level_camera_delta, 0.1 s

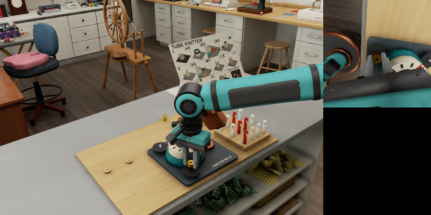R 64 603 764, 0 100 0, -84 0 54, 23. Camera 674, -2 46 89, 100 5 0

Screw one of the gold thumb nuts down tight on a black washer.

R500499499499541501477
